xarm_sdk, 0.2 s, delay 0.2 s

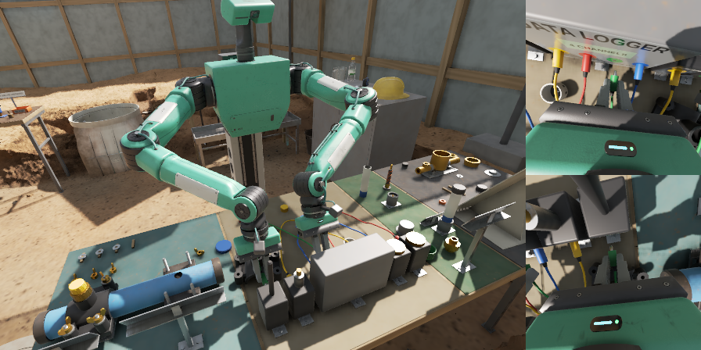R 750 -210 64, 24 0 -97, -1 -100 -1, 13. L 749 -27 58, 44 0 -90, -1 -100 0, 13. Base. Camera 1190 -335 642, -82 27 -51, 35 94 -6
right.set_servo_cartesian([749.8, -210.1, 64.4, -179.7, -13.6, -0.4])
right.set_gripper_position(102)
left.set_servo_cartesian([748.6, -27.4, 58.2, -179.8, -26.2, -0.8])
left.set_gripper_position(102)
base.move(0.0, 0.0, 0.0)

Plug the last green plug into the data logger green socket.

right.set_servo_cartesian([765.0, -214.9, 62.7, -179.7, -15.3, -0.5])
right.set_gripper_position(0)
left.set_servo_cartesian([765.1, -24.4, 57.8, -179.4, -24.6, -0.5])
left.set_gripper_position(3)
base.move(0.0, -0.2, 0.0)
